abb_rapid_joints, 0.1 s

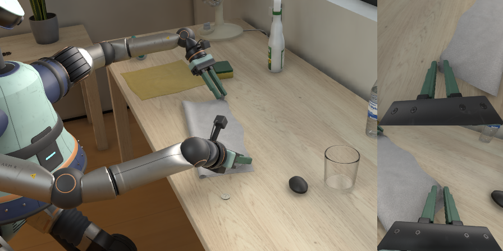R joints 69 -15 -61 40 -97 46 -39, 560 251 23, 20 81 -55, 97 -24 0, 16. L joints 125 117 -114 87 -69 68 -56, 354 584 25, 66 -29 -69, -40 -92 0, 15. Torso joints 149. Camera 945 -752 745, -41 76 -50, 90 44 -7
T_ROB_R: MoveAbsJ [69.2,-15.4,-60.7,40.3,-96.9,46.4,-39.5], vmax, fine, tool0;
T_ROB_R: g_MoveTo 15.5;
T_ROB_L: MoveAbsJ [125.4,116.9,-114.1,87.4,-68.8,68.4,-55.8], vmax, fine, tool0;
T_ROB_L: g_MoveTo 15.5;
Set_torso [149.3];

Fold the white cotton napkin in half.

T_ROB_R: MoveAbsJ [69.5,-15.4,-60.6,40.2,-96.9,46.6,-39.3], vmax, fine, tool0;
T_ROB_L: MoveAbsJ [125.2,116.8,-113.5,87.5,-68.8,68.8,-55.4], vmax, fine, tool0;
